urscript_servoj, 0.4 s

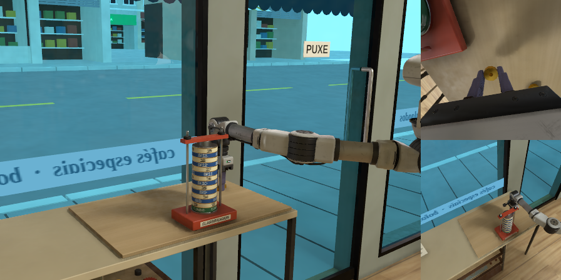R joints -52 93 91 52 88 91 90, 848 301 71, 0 0 -100, 100 0 0, 29. Torso joints 690. Base. Camera -391 1246 583, 79 -58 -21, -59 -81 1
servoj([-0.9096, 1.6181, 1.5853, 0.9000, 1.5275, 1.5908, 1.5769])
rq_move(187)
set_torso([0.690])
set_base([0.000, 0.000, 0.0000])

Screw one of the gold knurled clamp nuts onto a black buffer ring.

servoj([-0.9201, 1.7313, 1.5366, 0.9250, 1.4662, 1.6956, 1.2866])
rq_move(255)
